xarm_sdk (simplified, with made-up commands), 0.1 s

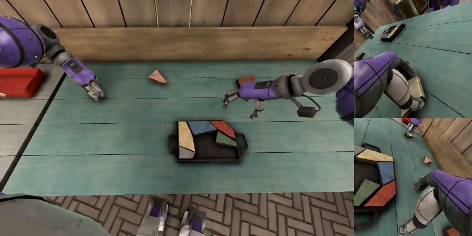R 466 -126 75, 0 2 -100, 28 96 2, 81, tips 16 -1 124, 23 94 125, 7 94 125, -10 41 66. L 428 462 25, 0 -1 -100, 25 97 -1, 50, tips 15 -13 125, 24 -77 125, 7 -79 126, -10 -41 61. Base. Head 15 60. Camera 151 18 476, 48 13 -86, 26 -97 0
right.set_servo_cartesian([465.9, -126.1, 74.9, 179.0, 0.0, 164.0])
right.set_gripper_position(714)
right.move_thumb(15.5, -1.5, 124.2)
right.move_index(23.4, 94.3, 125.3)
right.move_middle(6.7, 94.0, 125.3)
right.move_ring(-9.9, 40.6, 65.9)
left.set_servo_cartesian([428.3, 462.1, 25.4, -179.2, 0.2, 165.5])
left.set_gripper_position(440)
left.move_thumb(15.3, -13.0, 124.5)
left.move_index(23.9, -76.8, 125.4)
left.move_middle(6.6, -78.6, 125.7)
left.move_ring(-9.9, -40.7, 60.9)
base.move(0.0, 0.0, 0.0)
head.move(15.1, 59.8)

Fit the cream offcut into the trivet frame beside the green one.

right.set_servo_cartesian([528.3, -138.3, 74.9, 179.0, 0.0, 152.5])
right.set_gripper_position(716)
right.move_middle(6.7, 94.2, 125.3)
right.move_ring(-9.9, 40.6, 66.0)
left.set_servo_cartesian([427.6, 460.9, 43.4, -179.2, 0.2, 165.5])
left.set_gripper_position(312)
left.move_thumb(16.1, -26.0, 123.4)
left.move_index(23.5, -70.4, 124.7)
left.move_middle(6.4, -71.1, 124.3)
left.move_ring(-9.9, -40.7, 58.7)
base.move(-0.2, 0.2, 0.0)
head.move(15.1, 59.7)
